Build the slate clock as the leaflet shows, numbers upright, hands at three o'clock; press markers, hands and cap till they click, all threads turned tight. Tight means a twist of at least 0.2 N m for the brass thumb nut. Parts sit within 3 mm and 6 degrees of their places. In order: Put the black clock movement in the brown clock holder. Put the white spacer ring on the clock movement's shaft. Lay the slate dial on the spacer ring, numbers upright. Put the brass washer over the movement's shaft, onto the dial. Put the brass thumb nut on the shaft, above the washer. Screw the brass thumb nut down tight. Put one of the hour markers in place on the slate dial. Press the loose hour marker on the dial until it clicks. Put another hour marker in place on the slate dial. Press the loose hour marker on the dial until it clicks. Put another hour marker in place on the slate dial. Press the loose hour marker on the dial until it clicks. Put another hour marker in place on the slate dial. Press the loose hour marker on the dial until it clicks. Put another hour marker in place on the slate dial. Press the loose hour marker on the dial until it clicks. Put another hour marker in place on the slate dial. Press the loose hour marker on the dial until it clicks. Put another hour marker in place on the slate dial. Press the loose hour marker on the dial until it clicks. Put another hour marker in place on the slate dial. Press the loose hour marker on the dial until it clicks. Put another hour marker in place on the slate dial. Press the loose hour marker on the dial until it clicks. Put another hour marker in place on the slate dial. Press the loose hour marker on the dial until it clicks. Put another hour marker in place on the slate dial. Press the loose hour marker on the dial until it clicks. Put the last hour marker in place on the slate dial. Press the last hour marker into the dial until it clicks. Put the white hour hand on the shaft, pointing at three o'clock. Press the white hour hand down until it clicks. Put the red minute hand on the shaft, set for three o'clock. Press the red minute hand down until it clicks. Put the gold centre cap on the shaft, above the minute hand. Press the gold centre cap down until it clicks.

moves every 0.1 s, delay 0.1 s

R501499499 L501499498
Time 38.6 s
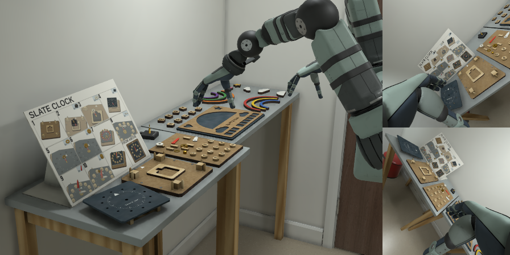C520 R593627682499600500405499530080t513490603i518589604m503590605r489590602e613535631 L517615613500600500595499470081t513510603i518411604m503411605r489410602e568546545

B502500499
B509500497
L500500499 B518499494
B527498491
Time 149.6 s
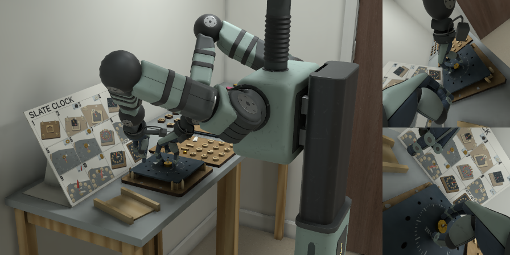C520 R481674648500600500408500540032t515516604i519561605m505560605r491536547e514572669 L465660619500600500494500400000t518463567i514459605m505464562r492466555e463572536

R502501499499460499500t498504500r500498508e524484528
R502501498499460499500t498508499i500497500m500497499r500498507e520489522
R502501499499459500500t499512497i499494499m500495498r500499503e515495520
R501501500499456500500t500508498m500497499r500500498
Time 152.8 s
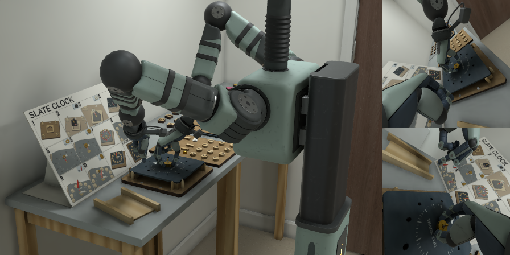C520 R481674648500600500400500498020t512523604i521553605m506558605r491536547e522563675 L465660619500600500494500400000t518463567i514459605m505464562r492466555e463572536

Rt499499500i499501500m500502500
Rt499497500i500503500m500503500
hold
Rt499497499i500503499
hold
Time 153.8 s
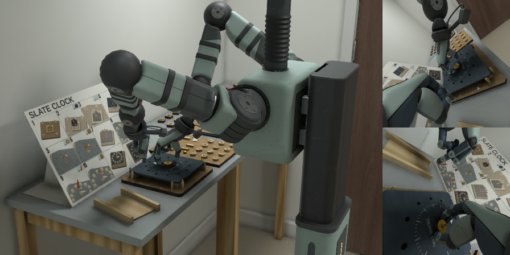C520 R481674648500600500400500499026t511520604i520557605m505560605r491535549e522563675 L465660619500600500494500400000t518463567i514459605m505464562r492466555e463572536

Rt500503500i500496500m500496500
Rt500501500i500498500
Rt502515496i499494498m500493497r500501499
Rt503528489i498488495m499487494r501500497
Rt505536483i497482493m499483492
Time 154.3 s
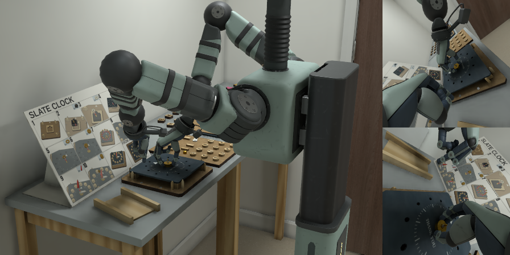C520 R481674648500600500400500499020t512522604i520555606m505555605r491534556e522563675 L465660619500600500494500400000t518463567i514459605m505464562r492466555e463572536

R502500500500506500500r500500498
R501500500500516500500t505534483m499482491r500500498
R501500500500523500500r500500498
R500500501501525500500t507532485m501483492r500500498e489503467
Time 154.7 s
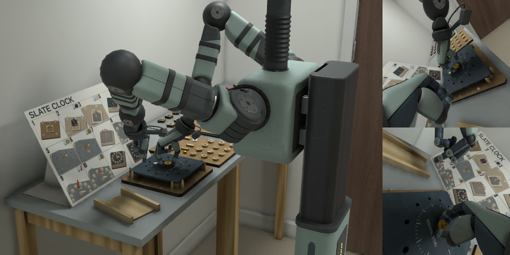C520 R481674648500600500400500510016t511525604i521553605m504554605r492534553e520562670 L465660619500600500494500400000t518463567i514459605m505464562r492466555e463572536

R500500502501526500500t508529486i497485494m504485493r500500498e489508478
R501500502500526500500t510529487i497486495r500500498e489513490
R501500500500526500500t510527488i497487495m499486494r500500498e488517496
R501499500500526500500t511525490i497488496m498487495r500501498e489518496
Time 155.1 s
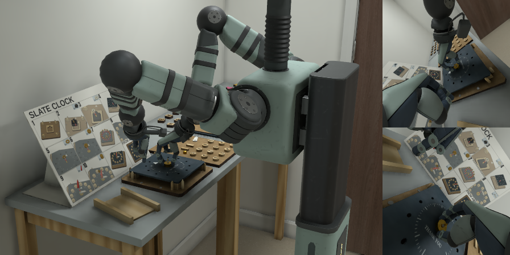C520 R481674648500600500411500546015t507525603i521552605m506554605r492534550e516565660 L465660619500600500494500400000t518463567i514459605m505464562r492466555e463572536

R502499500500520500500t507513496i498494498m499493497r500500499
R502499500500510500500t502500500i500501500m501499500r500500501
Rt502499500m501500499
Ri500501500
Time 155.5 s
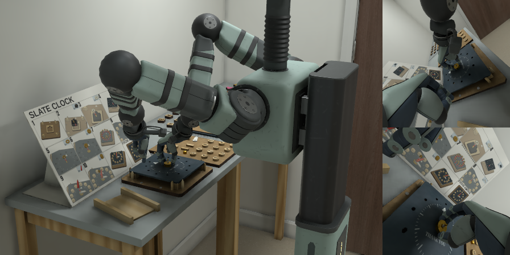C520 R481674648500600500427500568016t504525603i521553605m506555605r492534549e513570658 L465660619500600500494500400000t518463567i514459605m505464562r492466555e463572536

R502500500t503500500i500501500m500500499
Rt502499500i500501500m500501500
Rt503495500i500505500m500504500
Rt506493501i499507500m499506500r500500503
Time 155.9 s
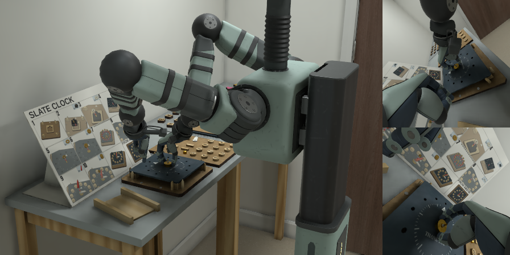C520 R481674648500600500427500569020t505523603i521555605m506557605r492534550e513570658 L465660619500600500494500400000t518463567i514459605m505464562r492466555e463572536

Rt506495501i499508500r500500504
Rt504498501i499506500m499501500r500500504
R501500501500488500500t502501500i499504500r500500503
R501500501500468500500t501501500m500498500
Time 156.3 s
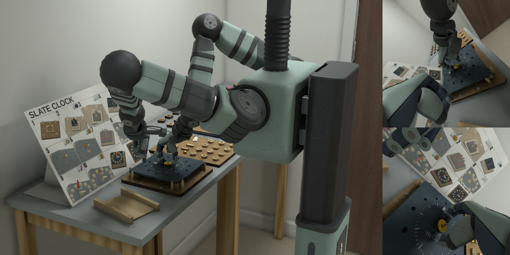C520 R481674648500600500427500569032t511517604i520562605m506562605r492534553e513570658 L465660619500600500494500400000t518463567i514459605m505464562r492466555e463572536

R502501501500457500500m500499500e515489537
R502501501499457500500t501501500r500500501e519484531
R502501499499461500500t501511498i501495500m500496499r500500499e519485525
R501500498499476500500t502521494i500489499m500491497r500500497e511494516
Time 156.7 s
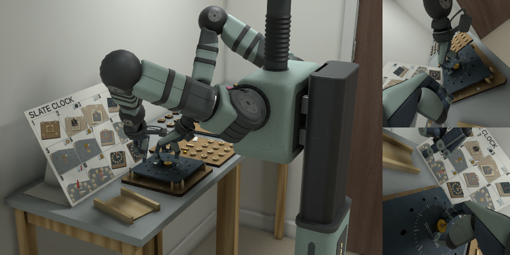C520 R481674648500600501402500520032t513518604i519565605m505560605r492534555e519564670 L466660619500600500494500400000t518463567i514459605m505464562r492466555e463572536

R501500498499491500500t502526491i500486498m499488496
Rt502518494i499491498m499493497
Rt501515495i500495499m500493498r500500498
Rt503524490i499491498m500488496r500500498
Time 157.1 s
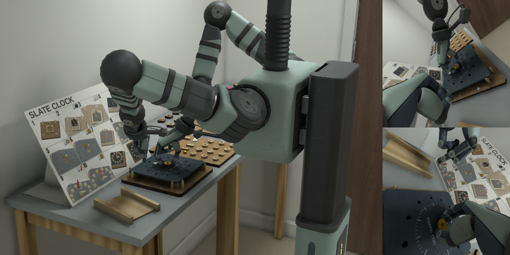C520 R481674648500600500400500499018t513526603i519557604m505556604r492534552e522563674 L465660619500600500494500400000t518463567i514459605m505464562r492466555e463572536

R500499499500501500500t504530486i499488497m500486495r500500498
R500500499500510500500t504532485i499486496m500484494r500500498
R500500499500520500500t504532484i498485495m500483493r500500498
R500499499500525500500r500501498
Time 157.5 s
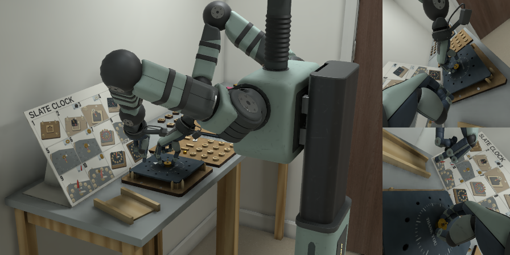C520 R481674648500600500400500509016t512526603i520557604m505555604r492534550e521562671 L466660619500600500494500400000t518463567i514459605m505464562r492466555e463572536

R499500499500526500500e489507475
R500500500500526500500e489514489
R500499500500526501500t509533483i499487496m498483492r500501499e488517494
R500499500501526501500e488517493
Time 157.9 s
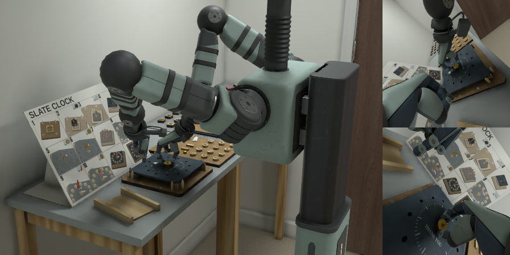C520 R481674648501600500410501544015t507527603i519555604m507555605r492535548e516564661 L465660619500600500494500400000t518463567i514459605m505464562r492466555e463572536

R501499500501525500500t513532483i498488496e490516493
R501499500500517500500
Rt516532483m498482491r500501499
hold
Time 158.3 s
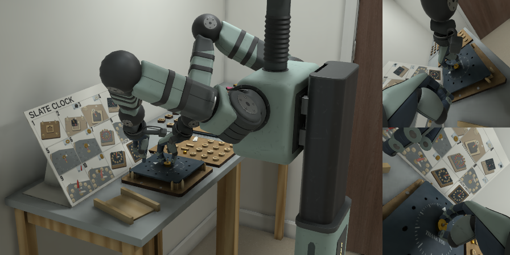C520 R481675648500600500427500568014t505528602i520554604m507555605r492536547e513570659 L465660619500600500494500400000t518463567i514459605m505464562r492466555e463572536

hold
R500499500500494500500t513526488i498491497m497485493
R500499500500489500500t505511497i499496499m498494498
R500499500500492501500t499500500i501500500m499500500
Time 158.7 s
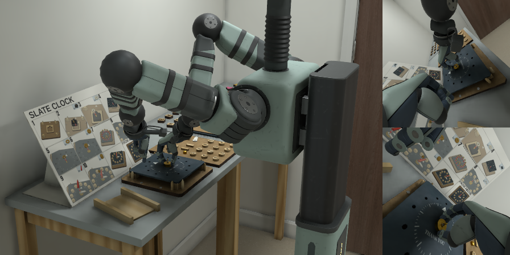C520 R481674648501600500423500563015t507527603i520555604m508555604r492537546e513570659 L465660619500600500494500400000t518463567i514459605m505464562r492466555e463572536

R500499500t499500500i500501500m501501500
R501494500500499500500t499500499m501501500
R501488500m501501500
R502483500t500499499i500502500m500503500
